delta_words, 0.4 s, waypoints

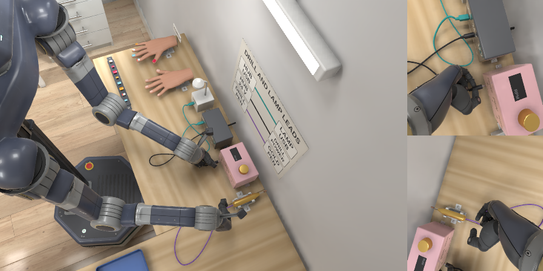R 160 1174 250, 21 65 73, 30 67 -68, 12, tips 18 28 106, 17 66 108, 7 43 74, -10 40 66, -21 39 59. L 124 1238 436, 70 63 -34, 30 -68 -67, 0, tips 18 -38 105, 19 -60 108, 7 -45 63, -10 -43 56, -22 -42 51. Base. Camera 2069, 6 91 41, 100 -6 0

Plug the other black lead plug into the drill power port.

R right 0 tipaway 0 open 1t500500500i500500500m500500499r500500500l500501499 L right 6 away 3t502484490i502516490m500500500r500500500l501500501
